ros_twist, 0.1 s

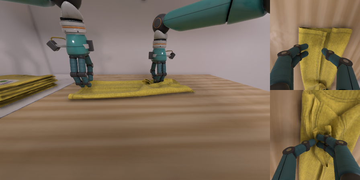R 626 -107 26, -1 1 -100, -96 -28 1, 1, tips 0 -8 140, 12 11 143, -12 11 143. L 514 177 58, 14 2 -99, 99 10 14, 36, tips 0 27 146, 12 -26 147, -12 -26 147. Base. Head 0 22. Camera 186 0 151, 93 0 -38, 0 -100 0

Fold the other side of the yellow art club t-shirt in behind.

right_twist: {linear: {x: 0.010, y: 0.005, z: 0.000}, angular: {x: 0.00, y: 0.00, z: 0.00}}
right_gripper: {position: 0.000}
right_thumb: {thumb_x: 0.000, thumb_y: -0.022, thumb_z: 0.019}
right_index: {index_x: 0.000, index_y: -0.001, index_z: 0.014}
right_middle: {middle_x: 0.000, middle_y: 0.006, middle_z: 0.014}
left_twist: {linear: {x: 0.000, y: 0.000, z: 0.000}, angular: {x: 0.00, y: 0.00, z: 0.00}}
left_gripper: {position: 0.036}
left_thumb: {thumb_x: 0.000, thumb_y: 0.000, thumb_z: 0.000}
left_index: {index_x: 0.000, index_y: 0.000, index_z: 0.000}
left_middle: {middle_x: 0.000, middle_y: 0.000, middle_z: 0.000}
cmd_vel: {linear: {x: 0.000, y: 0.000}, angular: {z: 0.00}}
head: {pan: 0.00, tilt: 0.00}
